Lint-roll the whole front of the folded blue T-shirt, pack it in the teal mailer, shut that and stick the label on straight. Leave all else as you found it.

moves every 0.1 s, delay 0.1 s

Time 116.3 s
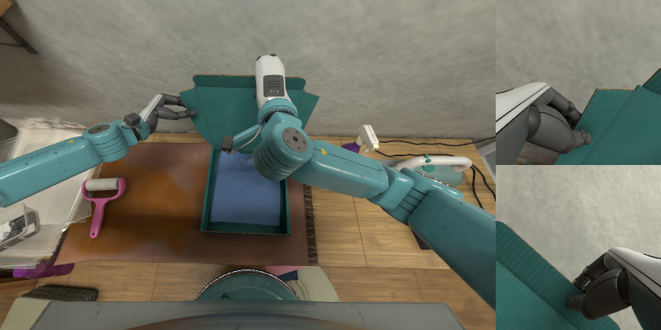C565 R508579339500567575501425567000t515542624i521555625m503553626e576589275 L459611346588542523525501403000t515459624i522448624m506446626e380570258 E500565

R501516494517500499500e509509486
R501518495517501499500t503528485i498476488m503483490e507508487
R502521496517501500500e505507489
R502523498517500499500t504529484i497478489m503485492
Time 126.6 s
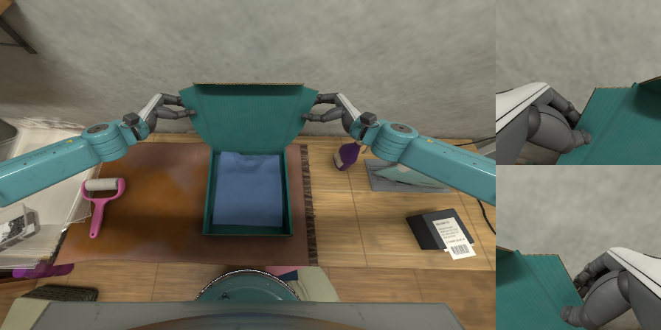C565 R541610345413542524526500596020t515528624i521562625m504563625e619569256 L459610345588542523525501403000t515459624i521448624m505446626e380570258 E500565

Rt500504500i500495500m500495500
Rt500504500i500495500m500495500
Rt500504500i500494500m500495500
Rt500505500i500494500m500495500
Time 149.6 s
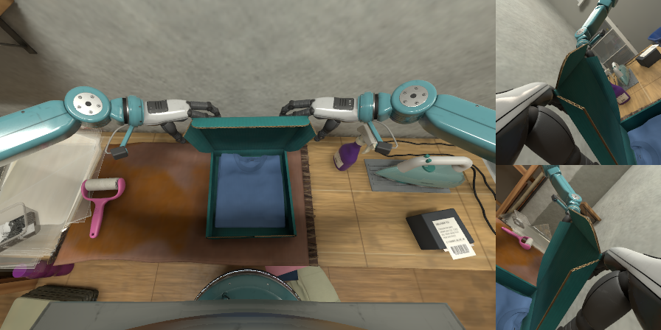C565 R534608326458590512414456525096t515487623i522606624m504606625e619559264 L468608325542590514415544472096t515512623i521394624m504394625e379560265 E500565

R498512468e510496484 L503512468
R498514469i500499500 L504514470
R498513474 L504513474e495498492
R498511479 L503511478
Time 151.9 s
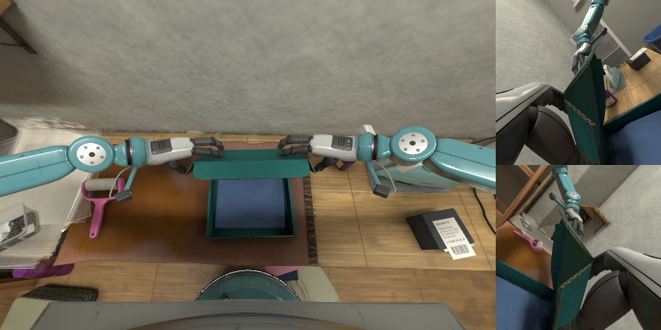C565 R533615308458590513414456526096t515487623i521597626m504606625e625559254 L470615307541590515415544471096t515512623i521402626m504394625e374558257 E500565

Li500493498
hold
Ri500498501 Li500498499
hold
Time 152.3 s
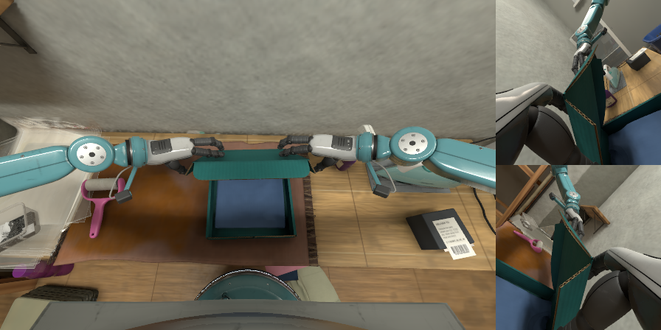C565 R533615308458590513414456526096t515487623i521596627m504606625e625559254 L470615307541590515415544471096t515512623i521399626m504394625e374558257 E500565

Ri499497501
hold
Ri500498500
Ri500499500
Ri501500500
hold
Ri501500500
hold
Ri500501499
hold
Ri501500500
Ri501500500
hold
Ri500499500
Ri500498501
hold
Ri501497501
hold
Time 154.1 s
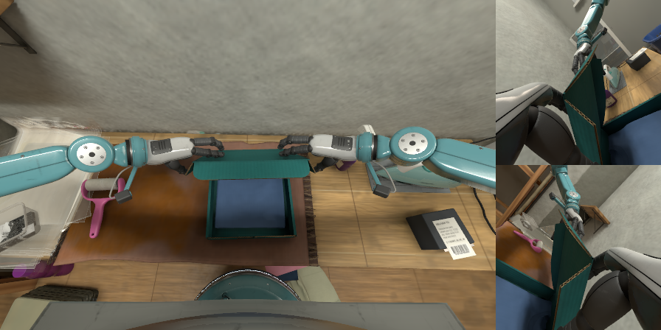C565 R533615308458590513414456526096t515487623i521596626m504606625e625559254 L470615307541590515415544471096t515512623i521398625m504394625e374558257 E500565

hold
hold
Ri500499500
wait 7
Ri499499500
hold
hold
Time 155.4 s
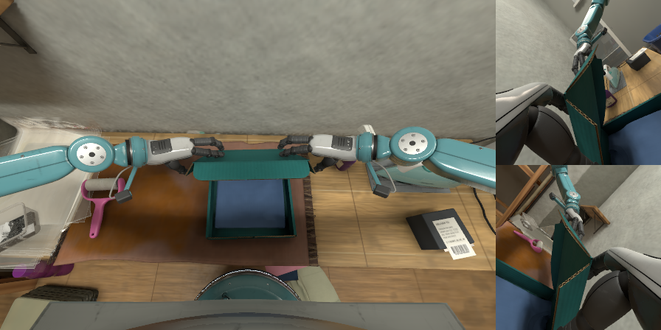C565 R533615308458590513414456526096t515487623i520596626m504606625e625559254 L470615307541590515415544471096t515512623i521398625m504394625e374558257 E500565

R495502497499501498500i500498501 L505502497499498502500
R490503493499503497500 L510503494499497503500
R489503492499504496500i501499500 L512502491498497503500
R490502492499504496500i501501499 L511501491498497503500
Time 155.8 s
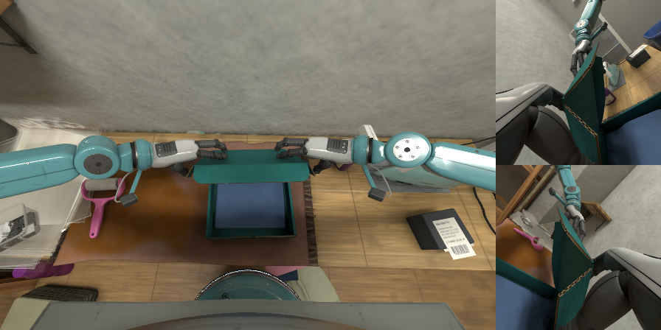C565 R530616306462591513414460530096t515487623i520594627m504606625e624556257 L473616305538592514414540468096t515513622i521398625m504394625e375557260 E500565

R490500492498503497500i501503499 L510500493498496503500
R490500491498503497500i501501500e497496508 L510500494498495504500
R488502489498504495500t500502501e496508502 L511501493498494505500t501496502
R486503487497506493500t501503501i502498501 L513503490498493506500
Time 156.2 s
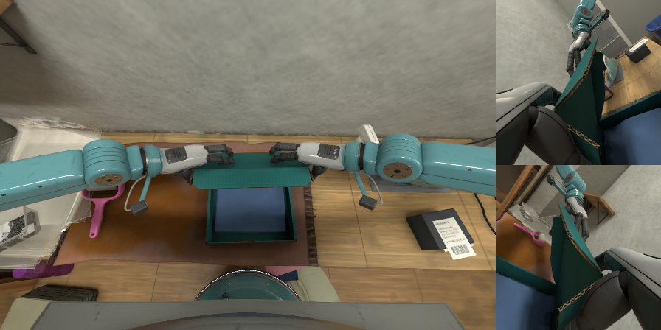C565 R526616303467593513413464534096t515485622i520597626m504606625e624553260 L476617302532594514414535462096t514516621i521398625m504394625e376562258 E500565

R489507486497506494500t501505502 L511506487498495505500t501494502i500496499
R490510484t502508503i503498501 L512509484t502492503i500496499
R490514483499499497500t503510504 L512513483499500503500t503490504i501496499
R490517482t504510504 L511515483499501504500t504489504
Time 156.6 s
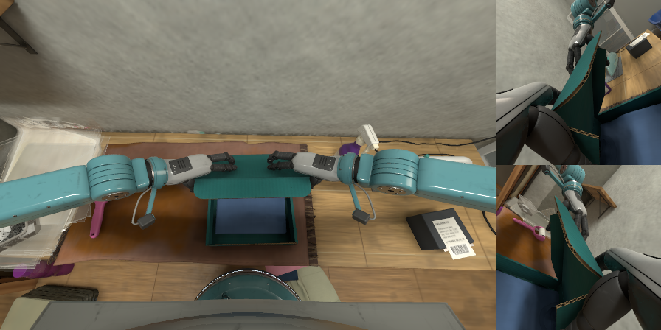C565 R526620297469594514415466540096t513484621i518600626m504606625e624560255 L477621296530594514416533458096t513516622i520393624m504393625e377569253 E500565

R491519483498498494500 L511517484499502505500t504490503
R491521484498497494500t503510503i505496501 L511519485499502506500
R490522485497496494500t503510503i508494501 L510521486498502506500t503493502i503502501
R490524486496496493500i509493502 L510522487497503505500i504503502
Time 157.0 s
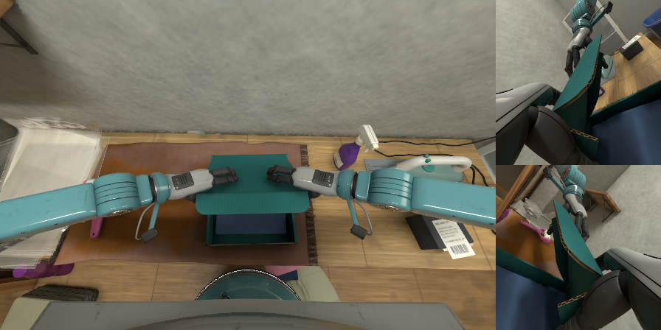C565 R526627292467593515414464537096t516487622i515604624m503607625e624563251 L478627290531594515415535461096t516510623i516390622m504393625e377571249 E500565

R489525487496495492500i511491503m501499500 L510524488497504506500i507505503
R489525487496495492500i511487504 L511524490497504506500t501495501i509508504
R491523489497495493500t502508502i508488503 L509521491497504506500t501495501i508509504
R495522490497495495500t500508502i505491502 L505520492498504505500
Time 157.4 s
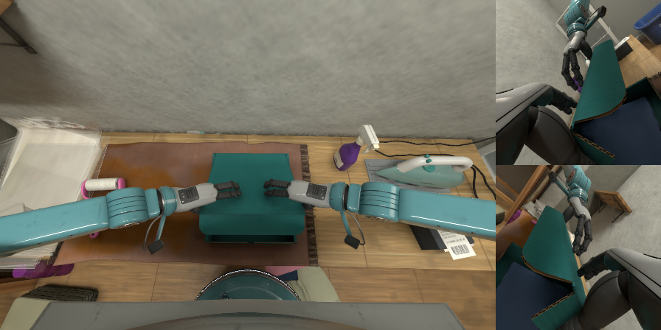C565 R524635287469594513412467533096t517488623i522597626m504607625e622567251 L479636285531594513413533464096t517513623i522393624m504393625e379574248 E500565

R497522491498495496500i503492502 L503520492498504504500
R498523492499495497500t500507502 L503519493499505503500t500492502
R499523492499495498500t499506502i502496501 L503519494499505502500t500494501i500501500
R499523493499495498500i502499500 L502520495499504501500t500495501i499500500
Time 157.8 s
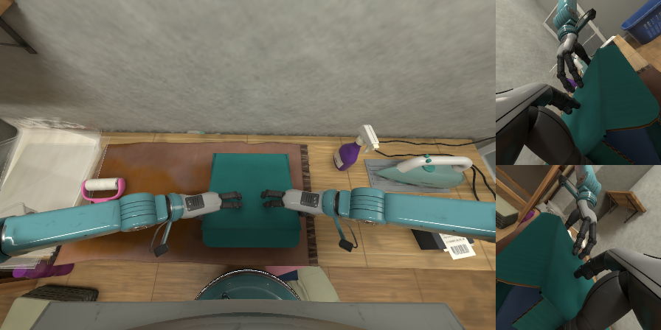C565 R523644283470595509409469528096t517489623i524593628m504606625e619569254 L480645282528595510410530469096t516512623i524397625m504393625e381577250 E500565

R499522495499495498500i501500500 L502520496499505501500i499499500
R500521497499494497500t499506501i501501499 L501518497499506502500t499496500i498497499
R500515498500495497500t498506501i500501499 L500512499500505502500
R500508499500497498500t498504501i500502499 L501505500i498498499
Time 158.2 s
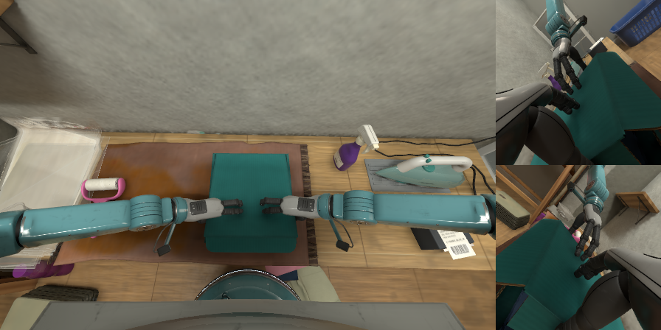C565 R524652281471596506407471521095t517490624i524594627m504606625e616570259 L480653280527596507407528476096t516511622i522396625m504393625e384578255 E500565

Rt498503501i499499501 Lt499496501i499498499
Rt498502500i499498501
Rt499501500i498498501
Ri498500499
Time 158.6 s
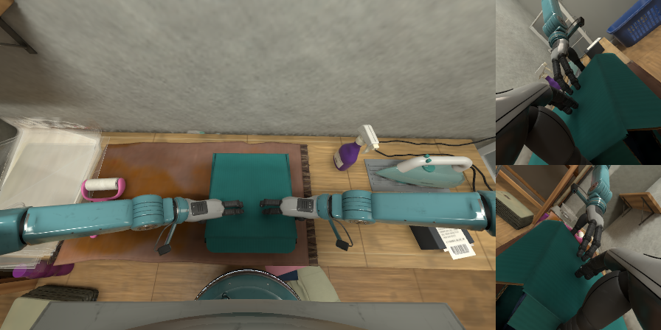C565 R524653281472596506406471520095t515491624i522595627m504606625e615570261 L480653280527596507407528477096t515512622i521394624m504393625e384578256 E500565

Rt499500500i499501499
Ri499502499 Lt499494501
Rt500500499 Lt499495501
Rt501500499
